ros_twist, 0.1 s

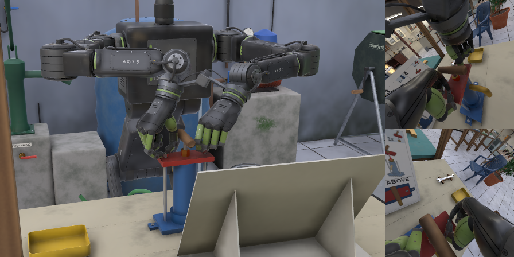R 526 -168 183, 2 19 -98, 39 -90 -16, 2, tips 17 34 106, 18 58 107, 6 43 69, -10 40 61, -21 39 56. L 534 -68 183, -2 -21 -98, -63 76 -15, 2, tips 18 -34 105, 18 -59 108, 7 -43 70, -10 -41 63, -21 -39 56. Base. Camera 1591 -519 612, -89 35 -30, 36 93 1

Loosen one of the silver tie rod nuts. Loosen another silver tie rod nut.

right_twist: {linear: {x: 0.000, y: 0.000, z: 0.000}, angular: {x: 0.03, y: -0.03, z: 0.08}}
right_gripper: {position: 0.000}
right_thumb: {thumb_x: 0.000, thumb_y: 0.000, thumb_z: 0.000}
right_index: {index_x: 0.000, index_y: 0.000, index_z: 0.000}
right_middle: {middle_x: 0.000, middle_y: 0.000, middle_z: -0.018}
right_ring: {ring_x: 0.001, ring_y: 0.005, ring_z: -0.012}
right_little: {little_x: 0.000, little_y: 0.000, little_z: 0.000}
left_twist: {linear: {x: 0.000, y: 0.000, z: 0.000}, angular: {x: 0.00, y: 0.00, z: 0.00}}
left_gripper: {position: 0.000}
left_thumb: {thumb_x: 0.000, thumb_y: 0.000, thumb_z: 0.000}
left_index: {index_x: 0.000, index_y: 0.000, index_z: 0.000}
left_middle: {middle_x: 0.000, middle_y: 0.000, middle_z: 0.000}
left_ring: {ring_x: 0.000, ring_y: 0.000, ring_z: 0.000}
left_little: {little_x: 0.000, little_y: 0.000, little_z: 0.000}
cmd_vel: {linear: {x: 0.000, y: 0.000}, angular: {z: 0.00}}
